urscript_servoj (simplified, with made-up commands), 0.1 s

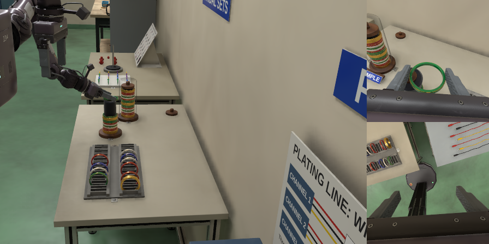R joints -16 147 60 118 -80 60 162, 348 -141 548, 0 0 -100, 0 -100 0, 110. L joints 39 109 -113 110 45 -22 -81, 326 613 200, 77 42 -47, 50 -86 5, 68. Torso joints 921. Base. Camera 736 -1193 858, -4 92 -39, 100 6 5
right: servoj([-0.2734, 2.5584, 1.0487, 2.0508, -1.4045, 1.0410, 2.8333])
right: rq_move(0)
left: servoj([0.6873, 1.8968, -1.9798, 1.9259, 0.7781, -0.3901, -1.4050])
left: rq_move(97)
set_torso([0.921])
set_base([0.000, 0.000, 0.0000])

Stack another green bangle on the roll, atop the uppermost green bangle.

right: servoj([-0.2729, 2.5573, 1.0478, 2.0517, -1.4049, 1.0405, 2.8322])
left: servoj([0.6644, 1.8463, -2.0376, 1.8165, 0.9090, -0.3377, -1.4330])
left: rq_move(116)
